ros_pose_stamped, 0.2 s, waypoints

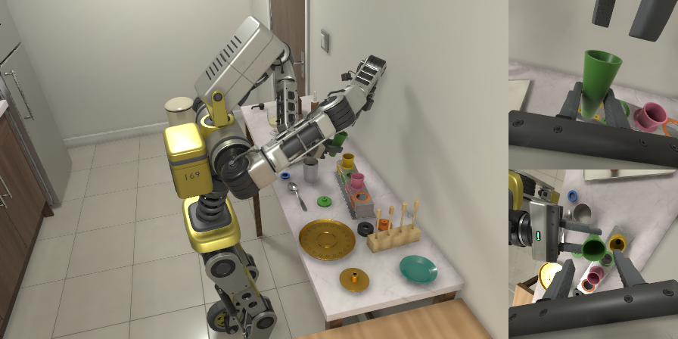R 478 15 246, -32 12 -94, 83 51 -22, 60. L 447 29 157, 90 12 -41, 7 -99 -14, 33. Base. Camera -114 -1050 923, 19 79 -58, 95 -29 -8
right_pose: {position: {x: 0.4777, y: 0.0146, z: 0.2456}, orientation: {x: -0.492, y: -0.853, z: 0.031, w: 0.171}}
right_gripper: {position: 0.0601}
left_pose: {position: {x: 0.4475, y: 0.0286, z: 0.1575}, orientation: {x: -0.839, y: 0.010, z: -0.538, w: 0.078}}
left_gripper: {position: 0.0328}
base: {forward: 0.0000, left: 0.0000, turn_left: 0.000}

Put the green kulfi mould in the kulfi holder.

right_pose: {position: {x: 0.4742, y: 0.0176, z: 0.2350}, orientation: {x: -0.494, y: -0.852, z: 0.029, w: 0.169}}
left_pose: {position: {x: 0.4475, y: 0.0287, z: 0.1576}, orientation: {x: -0.839, y: 0.009, z: -0.538, w: 0.078}}
left_gripper: {position: 0.0296}
